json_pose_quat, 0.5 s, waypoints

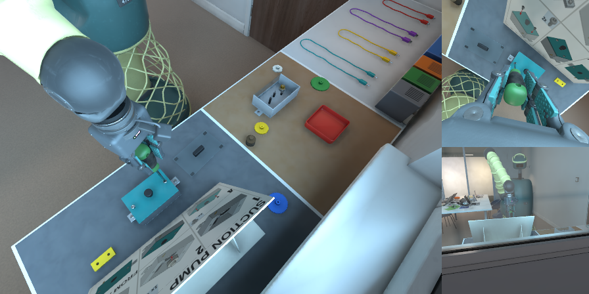R 711 -391 219, 1 1 -100, 13 -99 -1, 31. Camera 960 -454 645, -28 37 -89, 80 60 -1
{"arm": {"position": [0.711, -0.391, 0.219], "rotation": [0.004, -0.998, -0.067, -0.004], "gripper": 0.031}}

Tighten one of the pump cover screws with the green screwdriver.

{"arm": {"position": [0.708, -0.390, 0.217], "rotation": [-0.001, -0.900, 0.435, -0.003], "gripper": 0.021}}
